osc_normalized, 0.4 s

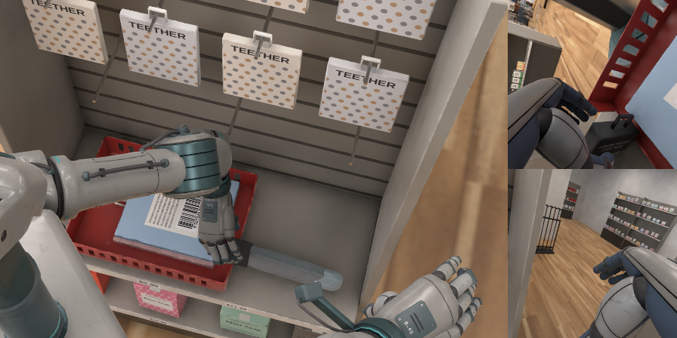R 450 -175 708, 38 31 -87, 93 -15 35, 93, tips 15 -10 122, 21 103 119, 4 105 123, -13 105 119, -28 102 98. L 423 207 92, 35 -28 -89, 75 65 8, 55, tips 15 -13 122, 21 -82 123, 4 -82 123, -13 -83 119, -27 -80 106. Camera 88 -342 1664, 26 37 -89, 85 -53 3

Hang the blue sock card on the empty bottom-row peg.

[0.000, 0.000, 0.000, 0.000, 0.000, 0.000, -1.00, 0.000, 0.000, 0.000, 0.000, 0.000, 0.000, 0.000, 0.000, 0.000, 0.000, 0.000, 0.000, 0.000, 0.000, 0.000, 0.085, -0.086, -0.212, -0.055, 0.065, -0.007, 0.47, 0.000, -0.044, 0.001, 0.000, 0.112, -0.006, 0.000, 0.099, 0.000, 0.000, 0.098, 0.001, -0.001, 0.023, 0.000]
